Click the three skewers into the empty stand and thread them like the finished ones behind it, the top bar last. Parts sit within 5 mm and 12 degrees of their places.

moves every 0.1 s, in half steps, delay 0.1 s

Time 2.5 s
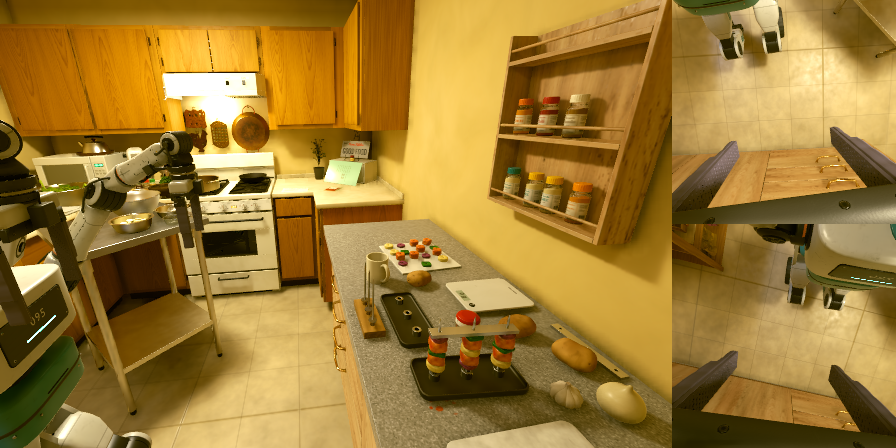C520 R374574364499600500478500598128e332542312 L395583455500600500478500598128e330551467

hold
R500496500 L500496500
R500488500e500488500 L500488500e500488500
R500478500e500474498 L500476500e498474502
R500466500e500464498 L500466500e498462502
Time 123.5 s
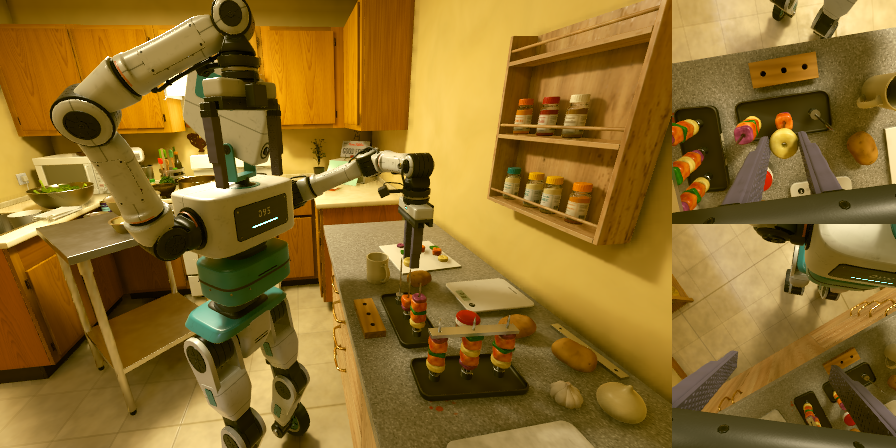C520 R459530396499600500553500585128e393498389 L550598439499600500488500599039e529538511

hold
hold
hold
L500510500
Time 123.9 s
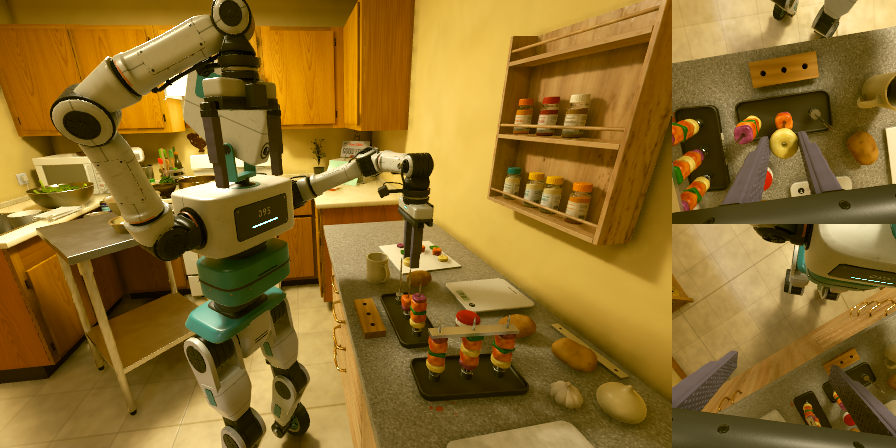C520 R459530396499600500553500585128e393498389 L550598439500600500488500599039e529538511

L500522500500500498500
L500528500
L500530500
L500544498
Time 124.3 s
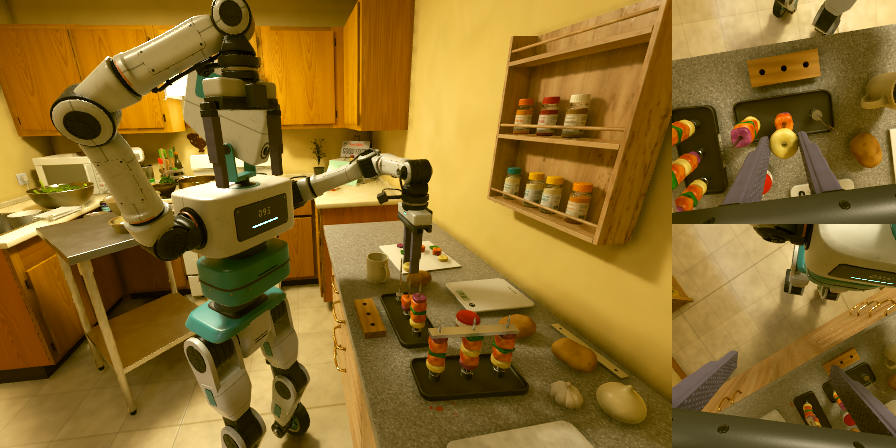C520 R459530396499600500553500585128e393498389 L550604439501600500488500599039e530541512

L500560500
L500572500
L500576500e508526498
L500560500
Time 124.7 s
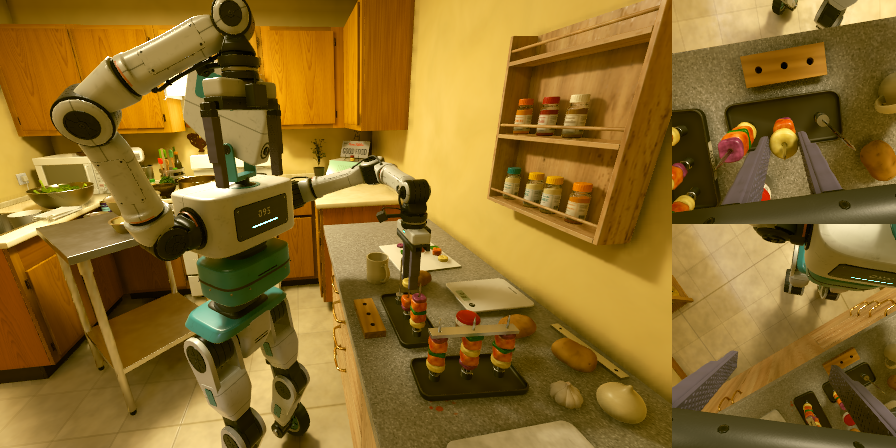C520 R459530396499600500553500585128e393498389 L550619439500600500488500599039e532547512

L498538500500500500500
L500518500
L500506500
hold
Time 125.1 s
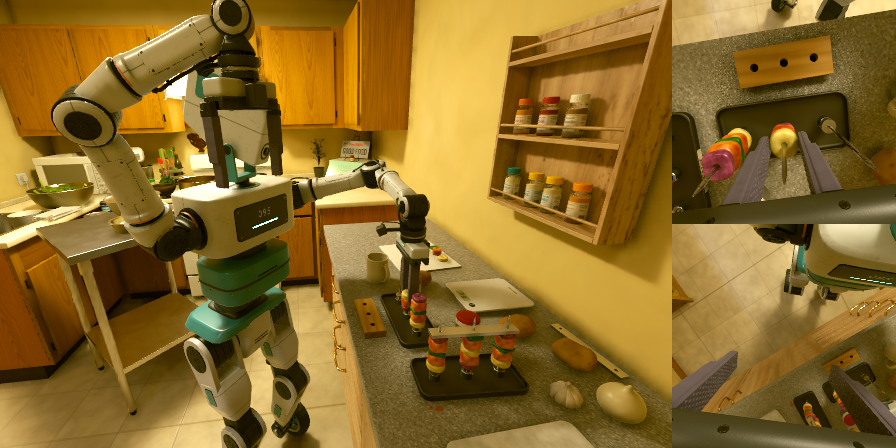C520 R459530396499600500553500585128e393498389 L550624439500600500488500599039e533549512

hold
L500500500500500500511
hold
hold
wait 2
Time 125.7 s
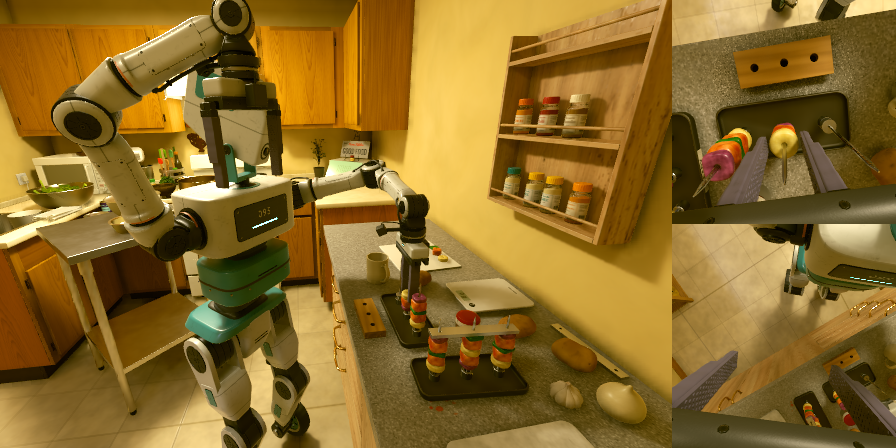C520 R459530396499600500553500585128e393498389 L550624439500600500488500599050e533549512

hold
L500468500
L500432500
L500408500
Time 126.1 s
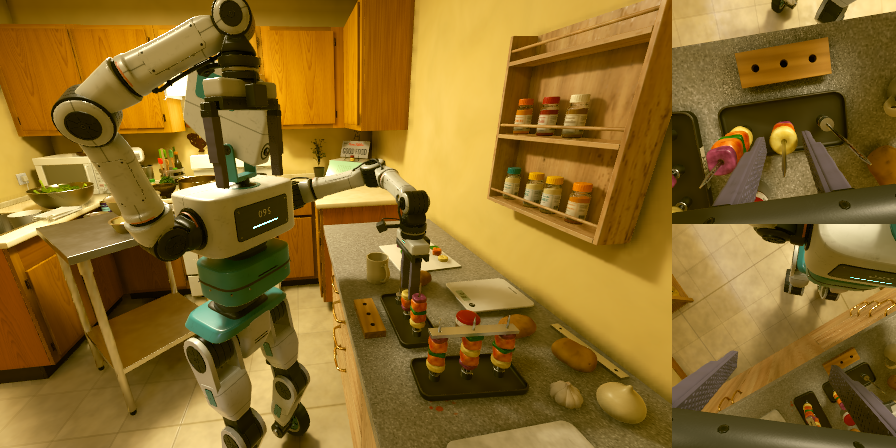C520 R459530396499600500553500585128e393498389 L550617439500600500488500599050e532546512

L504404504500500500497
L530426528
L558460556
L571488573e506500542
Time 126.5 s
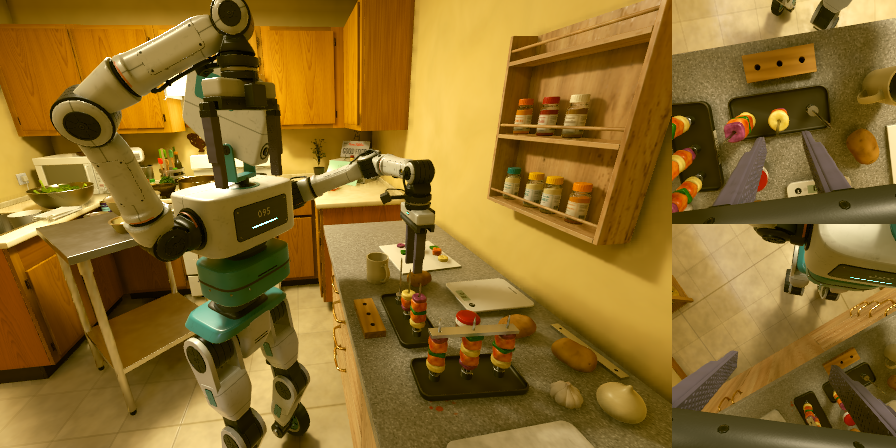C520 R459530396499600500553500585128e393498389 L554602443501600500488500599049e531541513

L575504577502502500500e504504542
L573512579
L571514581
L567514585
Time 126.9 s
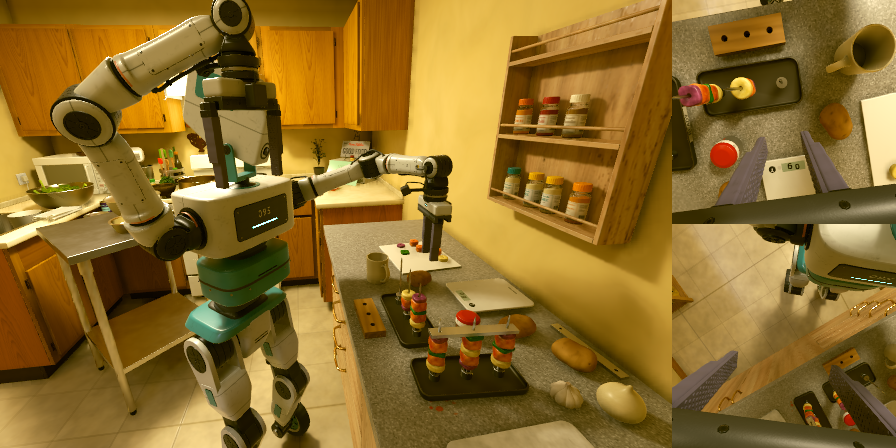C520 R459530396499600500553500585128e393498389 L573603463500600500489500599047e532543525

L563514588
L557514590
L553512592
L547512596
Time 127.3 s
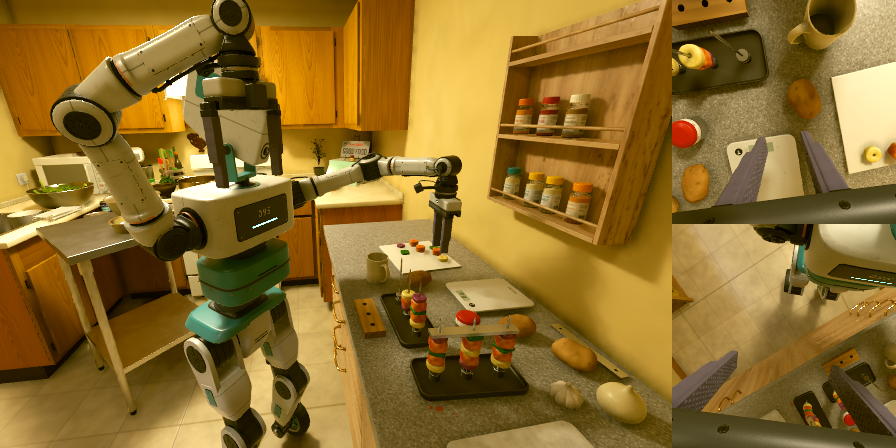C520 R459530396499600500553500585128e393498389 L586606483500600500489500599047e532547535

L541514600
L531514602500502500500e490508550
L523514604e486506554
L513512604
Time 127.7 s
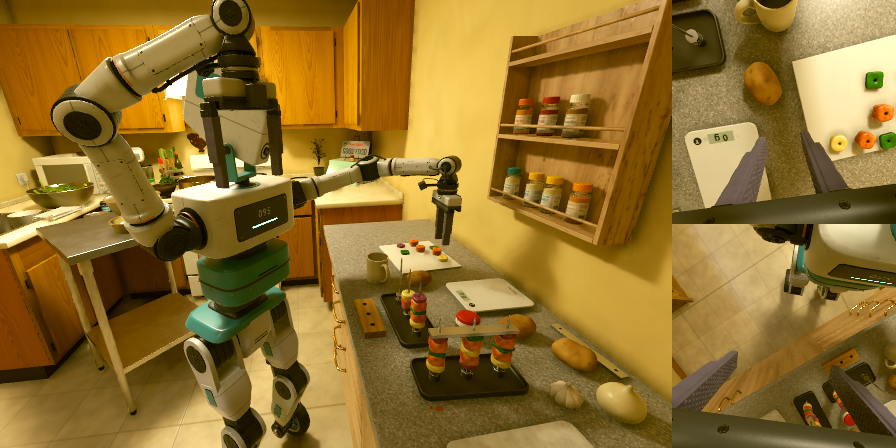C520 R459530396499600500553500585128e393498389 L593609505500600500490500599047e530550546

L503512606
L495514606
L489516606
L487522604
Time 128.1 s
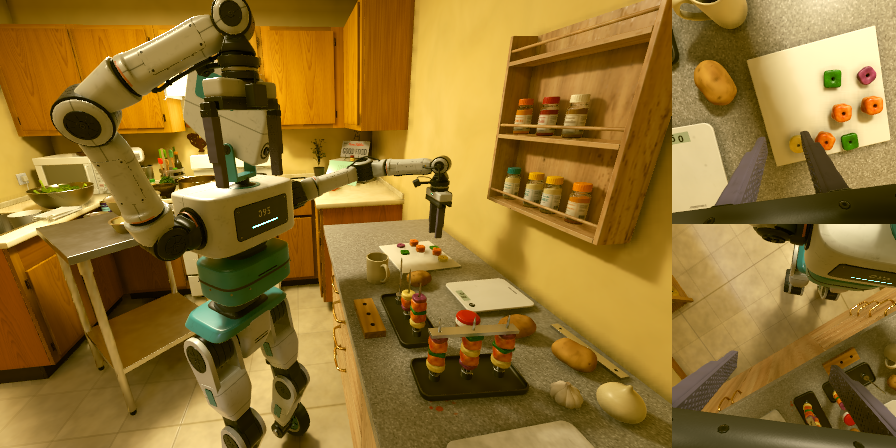C520 R459530396499600500553500585128e393498389 L593612529500600500490500599047e525554561

L487530602
L487544594
L489558582
L494564556
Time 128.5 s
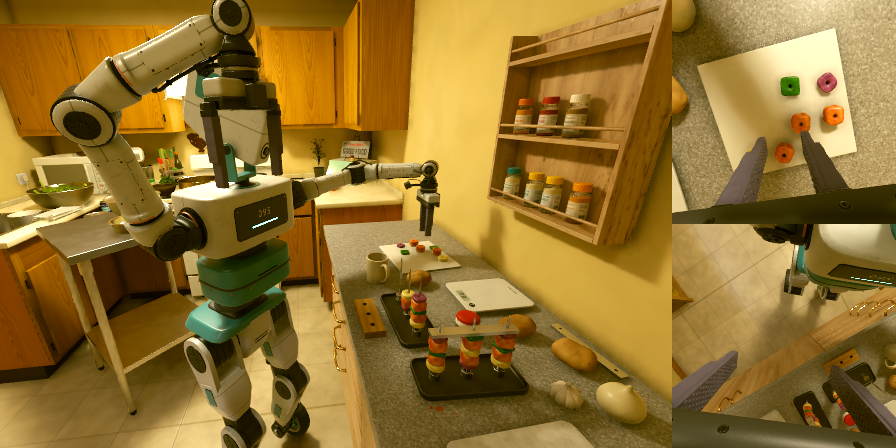C520 R459530396499600500553500585128e393498389 L590620548500600500490500599047e520558570

L498558528
L498534510
hold
hold
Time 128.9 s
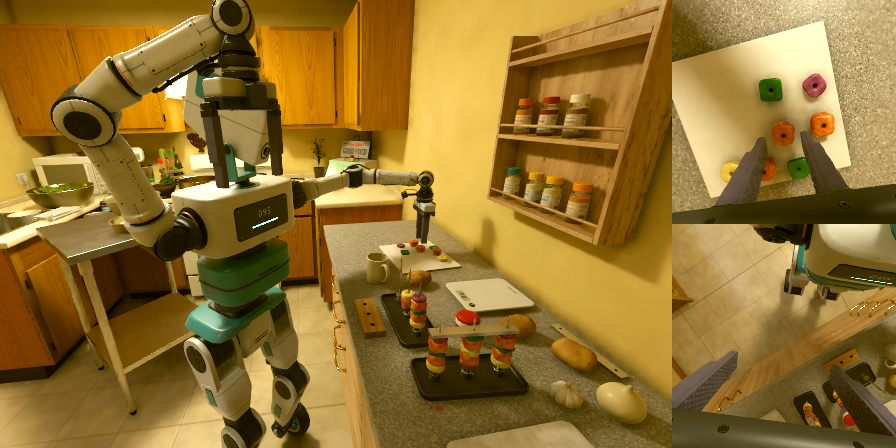C520 R459530396499600500553500585128e393498389 L589630554500600500490500599047e517562574

hold
L500524498500502500500
L500548498
L500550500
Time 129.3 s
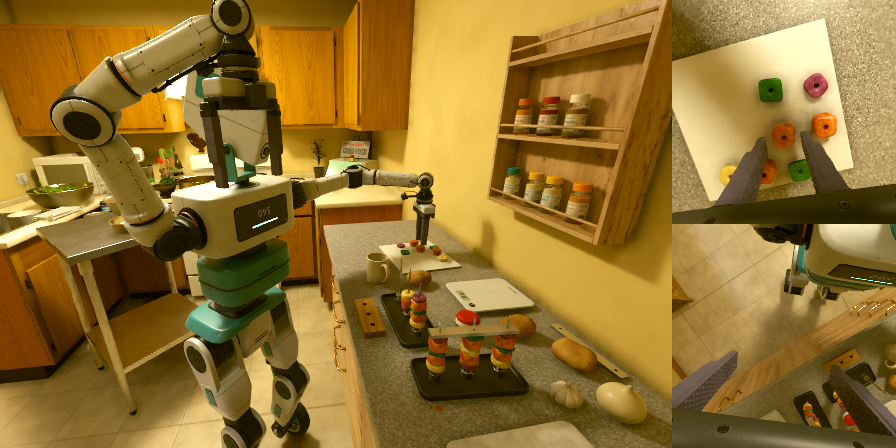C520 R459530396499600500553500585128e393498389 L589635554500600500491500600047e517563574

L502538500500500500497
L502522500
L500510500
hold
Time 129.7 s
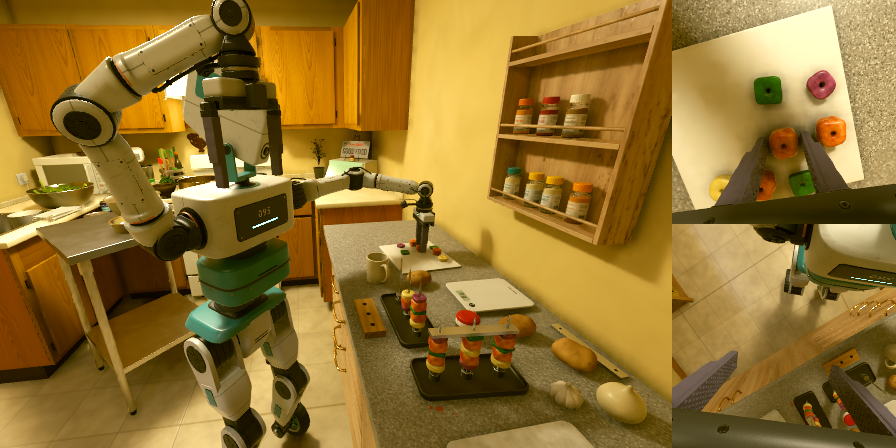C520 R459530396499600500553500585128e393498389 L590641554500600500491500600044e518565573

L500500500500500500497
hold
L500500500500500500497
hold
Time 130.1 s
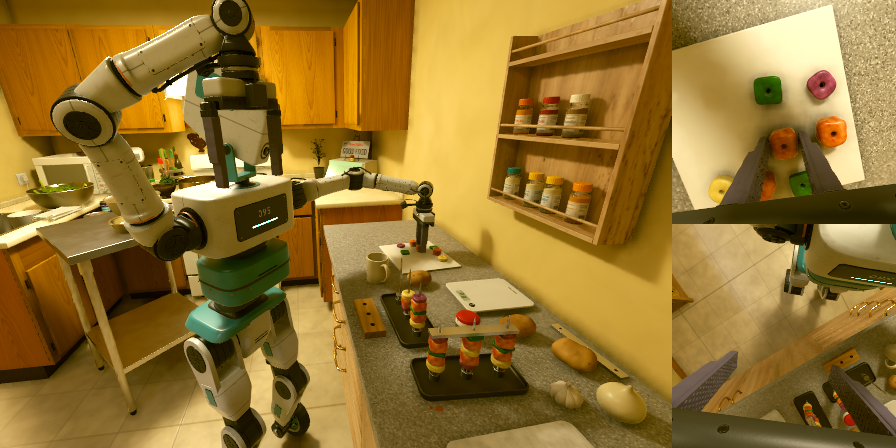C520 R459530396499600500553500585128e393498389 L590641554500600500491500600038e518565573

L500500500500500500497
hold
L500500500500500500497
hold
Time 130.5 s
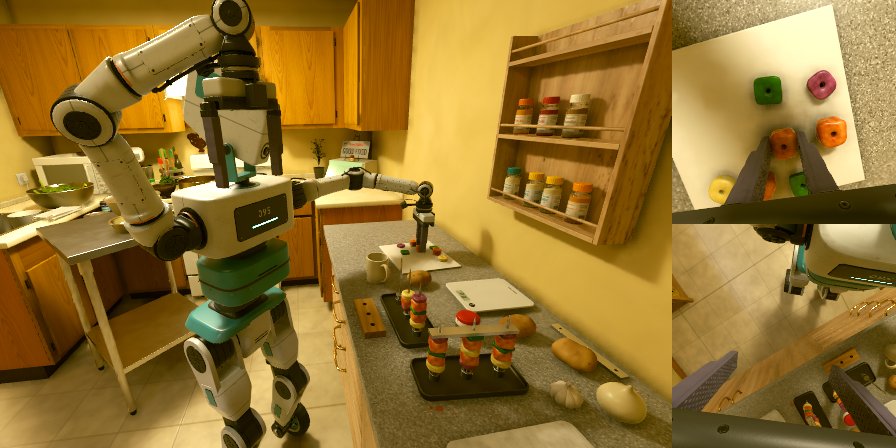C520 R459530396499600500553500585128e393498389 L590641554500600500491500600035e518565573

L500494500
L500468500e494486502
L498438498
L496414488
